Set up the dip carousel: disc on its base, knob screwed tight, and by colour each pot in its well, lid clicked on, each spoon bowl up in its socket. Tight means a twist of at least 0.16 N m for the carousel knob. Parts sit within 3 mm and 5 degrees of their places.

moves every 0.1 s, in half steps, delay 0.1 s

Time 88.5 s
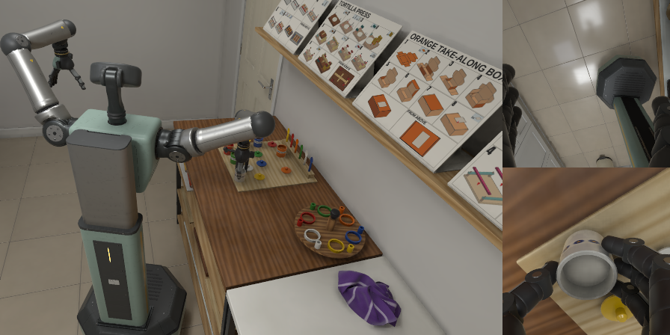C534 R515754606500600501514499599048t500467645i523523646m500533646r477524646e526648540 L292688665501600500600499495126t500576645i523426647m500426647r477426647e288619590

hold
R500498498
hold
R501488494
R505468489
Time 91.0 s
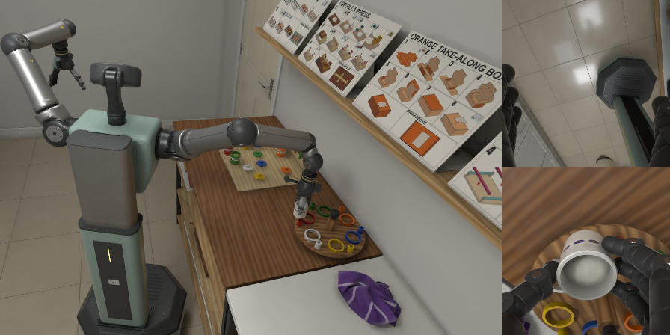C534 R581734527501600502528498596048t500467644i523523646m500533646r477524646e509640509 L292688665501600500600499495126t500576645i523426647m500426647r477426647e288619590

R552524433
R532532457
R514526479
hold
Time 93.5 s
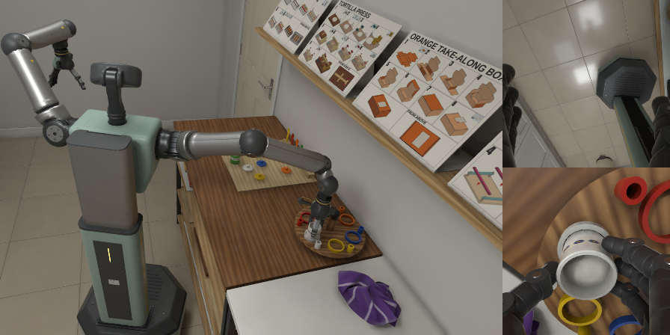C534 R593747512501600502530498595048t500467644i523523646m500533646r477524646e518652512 L292688665501600500600499495126t500576645i523426647m500426647r477426647e288619590

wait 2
Rt500509498i500495499m500495499r500495499
Rt500502500i500499500m500499500r500499500
Rt500499500i500501500m500501500r500501500
hold
R498494498t500499500i500501500m500501500r500501500
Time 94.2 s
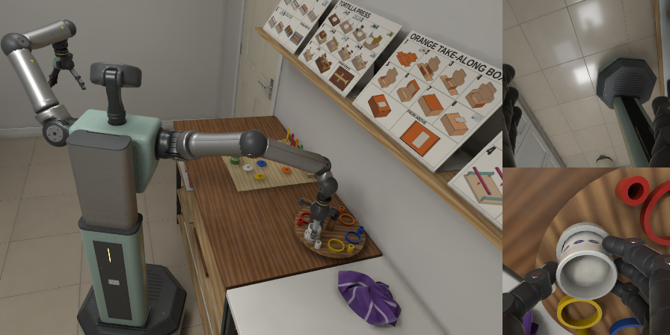C534 R593748512501600502530498595051t500466645i523524647m500534646r477525647e518652512 L292688665501600500600499495126t500576645i523426647m500426647r477426647e288619590

R498486498i500501500m500501500r500501500
R498464498t500496500i500504500m500504500r500504500
R496442500t500492500i500511500m500507500r500511500
R489448511t500491500i500514500m500508500r500514500
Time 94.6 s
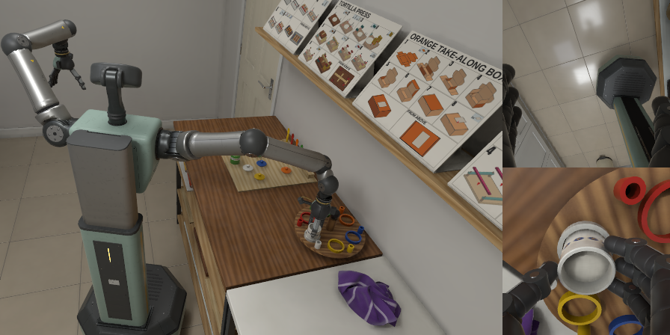C534 R593744512500600502530498595054t500464645i523526647m500536646r477527647e518650513 L292688665500600500600500495126t500576645i523426647m500426647r477426647e288619590

R478466526500498500500t500499500i500506500m500499500r500505500
R466478549500496500500t500499500i500504500m500501500r500504500
R454486571500496500500t500497500i500505500m500503500r500504500
R445490583500494500500t500498500m500503500
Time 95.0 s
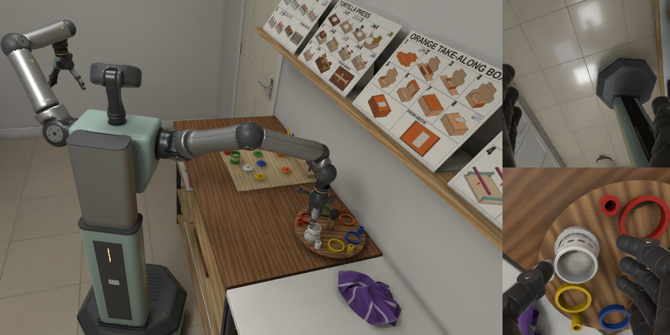C534 R589736518501600502529498596064t500458645i523537647m500540647r477537647e514644512 L292688665500600500600500495126t500576645i523426647m500426647r477426647e288619590

R442492588502494500500t500499500m500501500
R440496588502494500500m500499500
R442498586502494502500r500501500
R444498586500494502500
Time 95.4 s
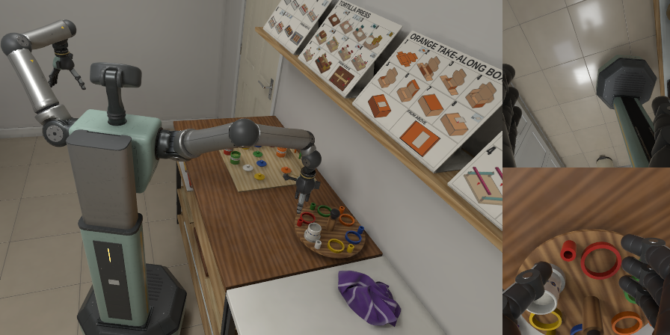C534 R577735538501600502524498597068t500457645i523541647m500542647r477541647e509641509 L292688665500600500600500495126t500576645i523426647m500426647r477426647e288619590

R442498590500494502500
R442500590500494502500
R442500588502496500500
R442498588502494500500
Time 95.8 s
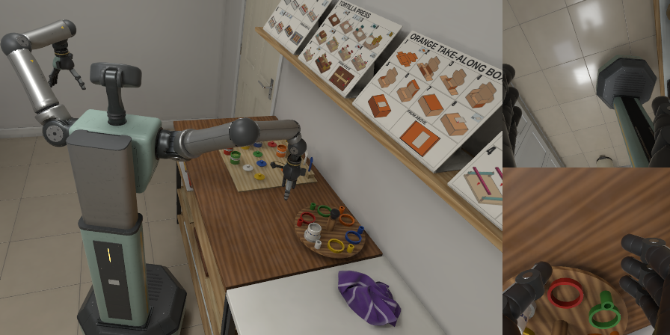C534 R565735557500600501520499598067t500457645i523541647m500542647r477541647e509640510 L292688665500600500600500495126t500576645i523426647m500426647r477426647e288619590

R442498588500494502500
R442498588500494502500
R444500590502494500500
R444500588502494500500
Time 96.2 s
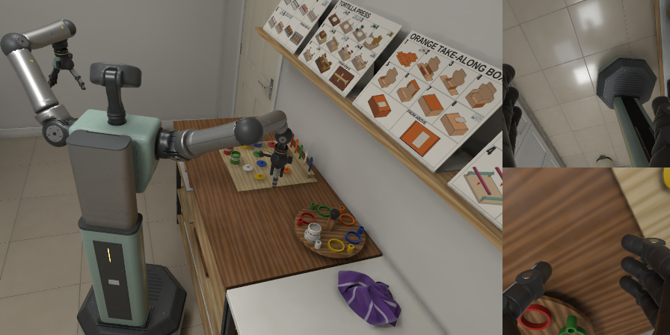C534 R552735577500600501516498599067t500457645i523541647m500542647r477541647e514642515 L292688665500600500600500495126t500576645i523426647m500426647r477426647e288619590

R442498588502494502500e523496556
R442498588500494502500e516484567
R440498588500494502500e521496570
R440498588500494502500e525508570
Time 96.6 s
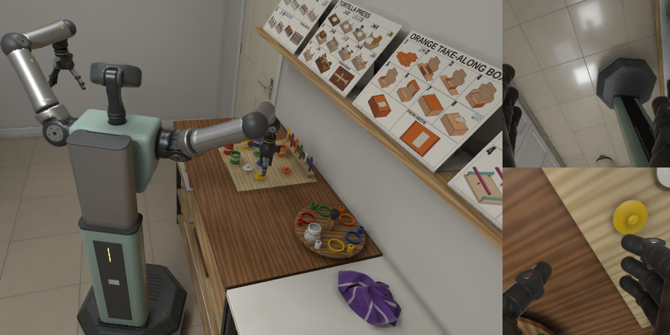C534 R541735597500600502512498599067t500457645i523541647m500542647r477541647e519641527 L292688665500600500600500495126t500576645i523426647m500426647r477426647e288619590

R444498588502494500500e511492577
R444500588502494500500e504488584
R440498588502494500500e504494586
R442498588502494502500e498496589
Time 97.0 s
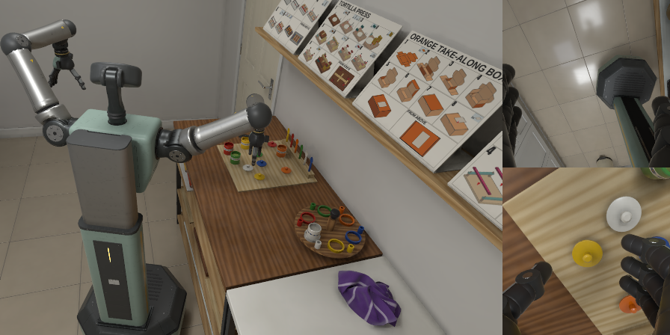C534 R528735617500600501507499600067t500457645i523541647m500542647r477541647e522640545 L292688665500600500600500495126t500576645i523426647m500426647r477426647e288619590

R442498588502494502500
R444498588502494502500
R442498590502494500500e477492595
R442500588502494500500
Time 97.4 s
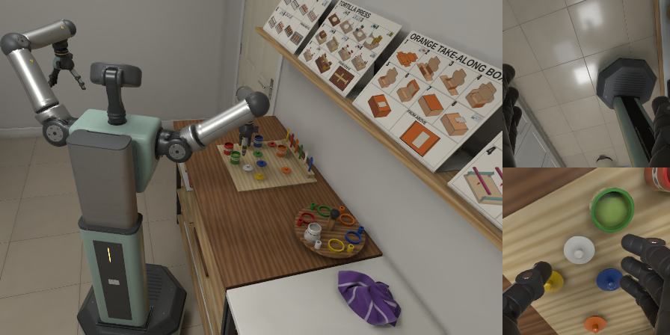C534 R516735637500600501503499600067t500457645i523541647m500542647r477541647e519638564 L292688665500600500600500495126t500576645i523426647m500426647r477426647e288619590

R442502586502494502500
R443508584502494502500
R449516577e464512584
R465524555500496500500e482526562
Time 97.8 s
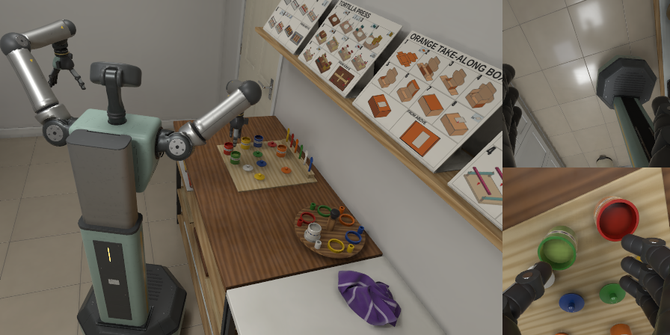C534 R504736656499600501499499600067t500457645i523541647m500542647r477541647e511636584 L292688665500600500600500495126t500576645i523426647m500426647r477426647e287619590

R481526530
R493516511
hold
hold
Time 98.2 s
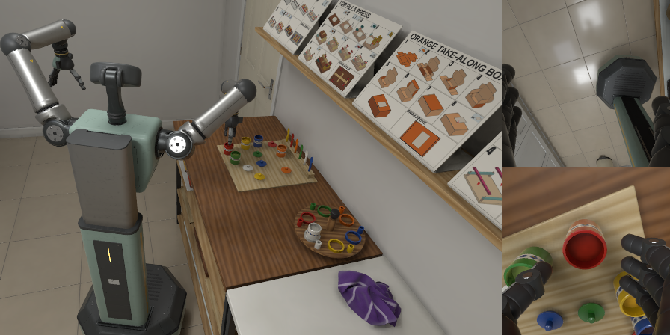C534 R498741665500600501497499600067t500457645i523541647m500542647r477541647e508640594 L292688665501600500600499495126t500576645i523426647m500426647r477426647e288619590

hold
hold
hold
R502498498
